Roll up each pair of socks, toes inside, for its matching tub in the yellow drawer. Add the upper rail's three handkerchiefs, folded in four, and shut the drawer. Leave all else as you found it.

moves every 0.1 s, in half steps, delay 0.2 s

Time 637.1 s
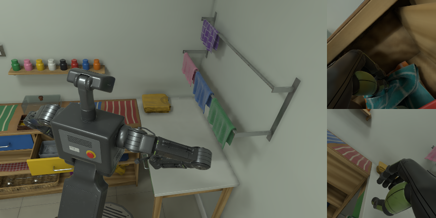C537 R495775516483579560479438576030t515525624i521569625m504569625r488570622l472571609e562708439 L371832575494592538513538409000t516459626i521447627m504451625r488453622l472451609e330740520

L501494489
L503494489
L501494489498500499500
L501492489
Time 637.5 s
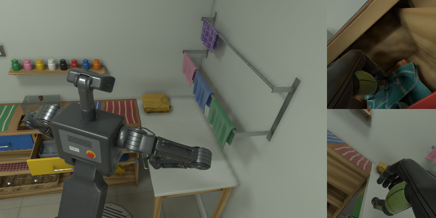C537 R495775516483579560479438576030t515525624i521569625m504569625r488570622l472571609e562708439 L372831573495593536513536408000t516459626i521447627m504451625r488453622l472451609e329739519

L502492491
L502492491
L502490491
L502490491
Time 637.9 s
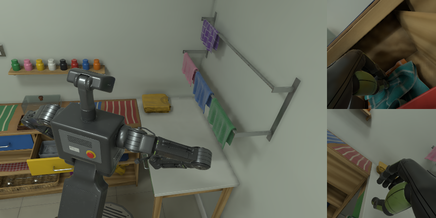C537 R495775516483579560479438576030t515525624i521569625m504569625r488570622l472571609e562708439 L372830571495594535514535407000t516459626i521447627m504451625r488453622l472451609e328738519

L500490492e497494505
L502490491502500499500
L502488493
L500490492502500501500
